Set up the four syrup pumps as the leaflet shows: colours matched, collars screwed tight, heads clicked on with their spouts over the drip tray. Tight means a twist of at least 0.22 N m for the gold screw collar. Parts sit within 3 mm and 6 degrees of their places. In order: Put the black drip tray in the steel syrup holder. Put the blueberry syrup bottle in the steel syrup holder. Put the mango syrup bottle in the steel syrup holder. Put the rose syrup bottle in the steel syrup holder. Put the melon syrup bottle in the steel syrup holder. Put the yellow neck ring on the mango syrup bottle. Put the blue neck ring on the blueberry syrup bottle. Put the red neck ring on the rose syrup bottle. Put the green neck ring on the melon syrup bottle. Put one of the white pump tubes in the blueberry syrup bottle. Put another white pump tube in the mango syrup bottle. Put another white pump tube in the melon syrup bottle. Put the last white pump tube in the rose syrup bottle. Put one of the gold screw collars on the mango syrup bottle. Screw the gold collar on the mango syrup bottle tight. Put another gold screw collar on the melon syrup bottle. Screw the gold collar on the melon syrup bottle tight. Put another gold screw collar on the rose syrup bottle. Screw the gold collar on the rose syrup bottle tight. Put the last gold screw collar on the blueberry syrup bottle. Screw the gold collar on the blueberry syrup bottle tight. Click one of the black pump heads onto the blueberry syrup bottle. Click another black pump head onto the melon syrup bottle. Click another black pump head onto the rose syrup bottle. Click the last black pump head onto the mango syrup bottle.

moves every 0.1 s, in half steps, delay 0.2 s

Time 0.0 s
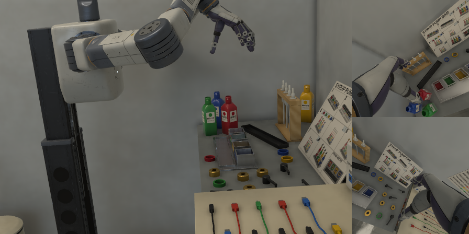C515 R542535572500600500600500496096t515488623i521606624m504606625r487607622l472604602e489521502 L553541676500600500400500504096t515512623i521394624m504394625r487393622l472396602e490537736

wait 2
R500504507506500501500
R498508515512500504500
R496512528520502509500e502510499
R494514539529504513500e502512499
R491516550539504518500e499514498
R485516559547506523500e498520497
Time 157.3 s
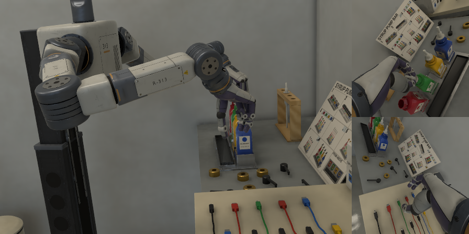C515 R532580500500600501578500563053t515513624i524581626m507581625r490540566l479539559e437543461 L556595652499600500415499553006t515465624i524444625m506444624r490457556l478458551e477573716

hold
Lt500490497i498504499m500505498
Lt500492497i499503499m500504498
L500500500t500497499i500501499m500501499
Lt500501500i501499500m500499500
L500498500t500503500i500497500m500497500
L500490500t500505500i500495500m500495500
L500468500t500517500i500483500m500481500r500502504l500502504
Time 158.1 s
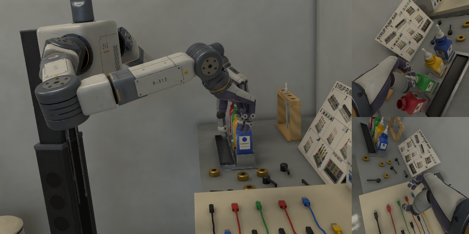C515 R532580500500600500578500563053t515513624i524581626m507581625r490540566l479539559e437543461 L556596652499600500415499553008t515466624i524443625m506443624r490457556l478458551e476573716

L504444502t500514500i500483500m500484500r500501504l500501503
L520434513500496500500t500510500i499488500m500489500r500502507l501502506
L540436530500488500500m500497501l501501503
L559458541500476500500r500500504l500500502
L570480548500468500500r500500502l500500502
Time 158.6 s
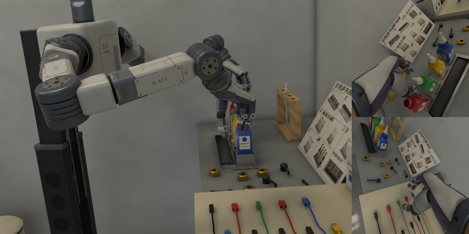C515 R532579500500600500578500563053t515513624i524581626m507581625r490540566l479539559e437543461 L557587653499600500415499552041t515481624i524425625m506425624r490459560l478460554e480570716

L579494555500468500500r500500502
L586496562500468500500
L587500564502468499500t500499500r500500502l500500502
L586500562502470499500
L587500561502472499500l501500501
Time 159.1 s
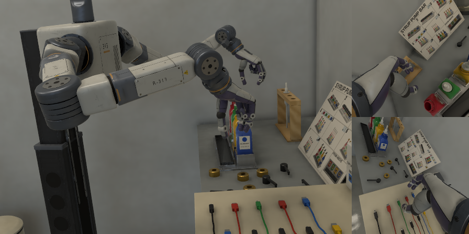C515 R532579500500600500578500563053t515513624i524581626m507581625r490540566l479539559e437543461 L576580666499600499404499529042t515482624i524425625m506425626r490459565l478461558e489567711

L589500563502472499500
L587502561501470497500
L587502561501468497500
L582504560503466498500
L575508552503468498500
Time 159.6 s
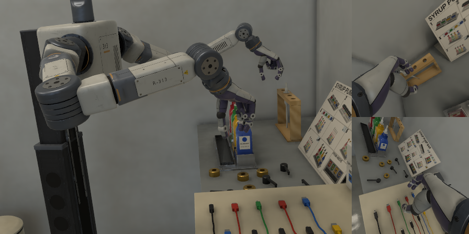C515 R532580500500600500578500563053t515513624i524581626m507581625r490540566l479539559e437543461 L599580682498600499400499503042t515482624i524425625m506425626r490459566l479461559e501563702

L561516542502476496500
L546522532501486497500
L526516519502492499500
L510506508
hold
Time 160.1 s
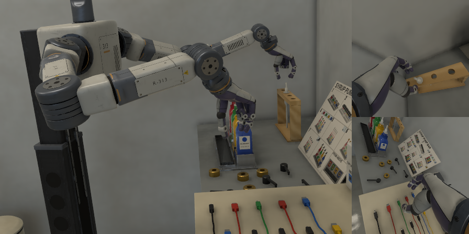C515 R532580500500600500578500563053t515513624i524581626m507581625r490540566l479539559e437543461 L616583695499600499402499479041t515482624i524425625m506425626r490459566l479461559e513555691

L500500500
L500504500t500496500i500504500m500505500
L500520500
L497538499501502497500t500496500i500504500m500505499
L497550499t500496500i500504500m500505499
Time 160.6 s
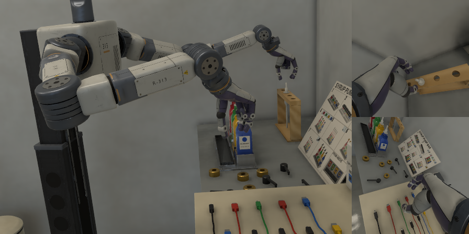C515 R532579500500600501578500563053t515513624i524581626m507581625r490540566l479539559e437543461 L617584696499600500402499478040t515481624i523426625m506426626r490459566l479461559e514554690

L498554501i500504500m500505500
L500546500t500497500i500504500
L502532499t500496500i500504500m500504500
Li500504500m500505500
L500504500t500496500i500504500m500505500
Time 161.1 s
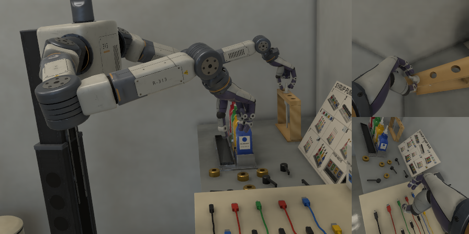C515 R532579500500600500578500563053t515513624i524581626m507581625r490540566l479539559e437543461 L617596696500600500402500479027t515475624i523432625m506434625r490459566l479461559e511560690

Lt500496500i500504500m500504500
Lt500496500i500504500m500505500
Lt500496500i500504500m500505500
Lt500496500i500504500m500505500
Lt500496500i500504500m500505500
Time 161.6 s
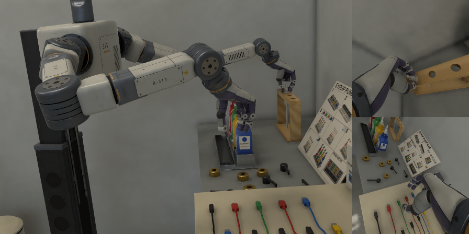C515 R532579500500600500578500563053t515513624i524581626m507581625r490540566l479539559e437543461 L617598696501600500402501479015t515470624i524438625m506440625r490459566l479461559e511560690

Lt499500500i500504500m500503500
Lt500499500i500501500m500501500
Lt500494498i500501499m500502498r500500499
Lt501489497i499503498m500504497r500500497l500500498
Lt501487496i499505498m500506497
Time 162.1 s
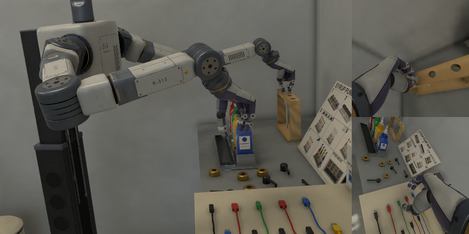C515 R532579500500600500578500563053t515513624i524581626m507581625r490540566l479539559e437543461 L617598696501600500402501479009t515468625i524443626m506445626r490459566l479461559e511560690

Lr500500497l501500497
Lt500490497r500500497
L500494500r500500497l501500498
L500470500r500500497l500500498
L500440500
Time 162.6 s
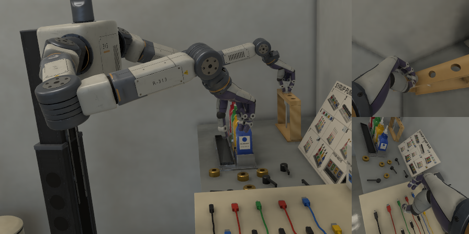C515 R532579500500600500578500563053t515513624i524581626m507581625r490540566l479539559e437543461 L617598696501600500402501479007t516466624i524442625m507445625r490459563l479461556e511560690

L500412500r500500497l500500498
L500400500
L500392500r500499497l500499498
L499390498
L500390500
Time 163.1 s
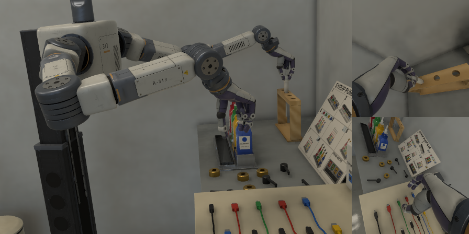C515 R532579500500600500578500563053t515513624i524581626m507581625r490540566l479539559e437543461 L617581696501600500402501479007t516466624i524443625m507445625r490460559l479460553e513554691

L496392498r499499499l500499499
L472414489500508500500
L445438480500518500500
L430466478501528502500r500499499l500499499
L423484475501534502500e457532553
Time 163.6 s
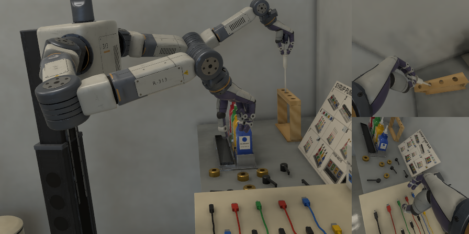C515 R532580500500600501578500563053t515513624i524581626m507581625r490540566l479539559e437543461 L615554695501600500402501481007t516466624i524443625m507445625r490458557l478459552e517542690

L413494470498536501500
L403496466498538501500
L397496463498536501500
L397498463499536503500
L399500462499536503500
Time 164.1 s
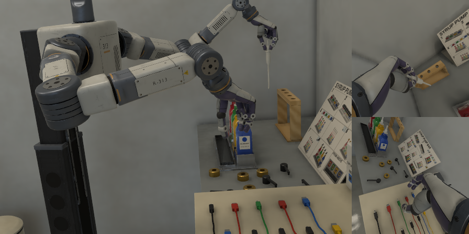C515 R532580500500600501578500563053t515513624i524581626m507581625r490540566l479539559e437544461 L594549687501600501400501510007t516466624i524443625m507445625r490457556l478458551e506551704

L403500466499536503500
L413502470498538501500
L422506473498536501500
L433514476499528503500
L444520478499518503500
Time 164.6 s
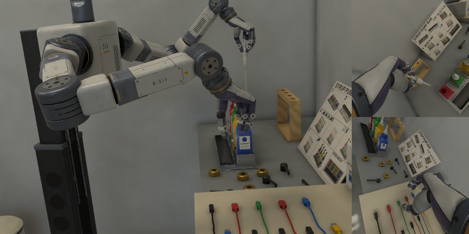C515 R532580500500600501578500563053t515513624i524581626m507581625r490540566l479539559e437544461 L568548678502600501409501541007t516466624i524443625m507445625r490457556l478458551e493556714

L468516487
hold
hold
L500502500
hold
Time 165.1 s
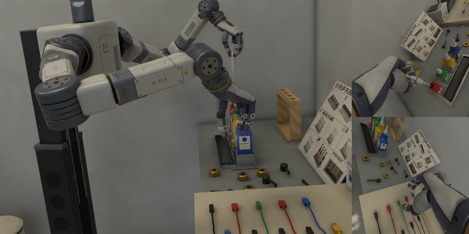C515 R532579500500600501578500563053t515513624i524581626m507581625r490540566l479539559e437544461 L557551674501600500415501553007t516466624i524443625m507445625r490457556l478458551e486559717

L498500501498500501500
L499504503
L499512503497500499500
L499522503
L498530501
